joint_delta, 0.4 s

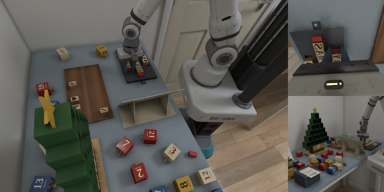R joints 5 22 130 0 28 68, 450 -33 29, 0 0 -100, 96 29 0, 29. Torso joints 434. Base. Camera 463 564 601, -11 -60 -79, -99 4 11

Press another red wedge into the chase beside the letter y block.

R500500502500497500511 T499
